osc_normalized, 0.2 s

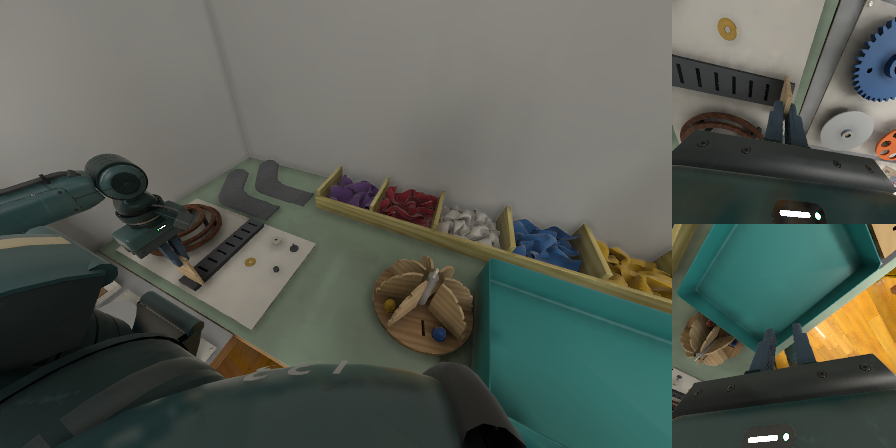R 360 -357 1101, -1 1 -100, -51 -86 0, 24. L 233 486 929, 0 0 -100, -100 1 0, 5. Base. Head 26 43. Camera 104 36 1326, 66 32 -68, 44 -90 0

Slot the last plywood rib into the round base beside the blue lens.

[0.000, 0.000, 0.000, 0.000, 0.000, 0.000, 0.56, 0.000, 0.000, 0.000, 0.000, 0.000, 0.000, 0.99, 0.000, 0.000, 0.000, 0.000, 0.000]
